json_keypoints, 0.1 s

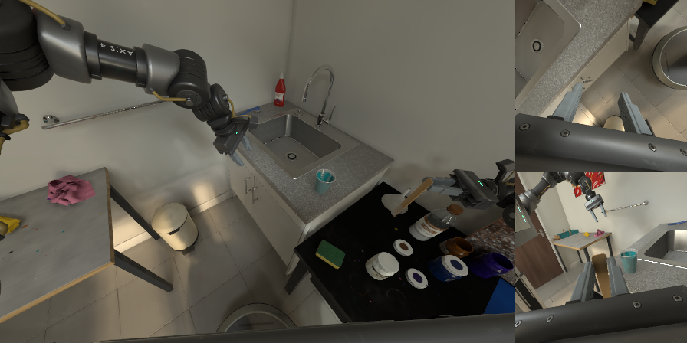R 430 -538 353, 24 97 -2, 97 -24 0, 21. L 573 17 370, 15 -34 -93, -85 43 -29, 55. Base. Head -3 46. Camera 129 -5 747, 69 -4 -72, -5 -100 0
{"right": {"points": [400.7, -654.1, 355.9, 410.1, -532.8, 353.1, 449.5, -542.7, 353.2]}, "left": {"points": [555.2, 58.1, 481.6, 540.8, 33.3, 359.2, 604.9, 0.8, 381.3]}, "base": [0.0, 0.0, 0.000], "head": [-0.052, 0.803]}

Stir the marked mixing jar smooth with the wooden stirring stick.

{"right": {"points": [401.6, -653.6, 356.0, 414.2, -533.0, 353.2, 447.2, -541.3, 353.2]}, "left": {"points": [556.3, 58.9, 481.0, 541.8, 34.0, 358.6, 605.9, 1.5, 380.7]}, "base": [0.1, 0.0, 0.000]}
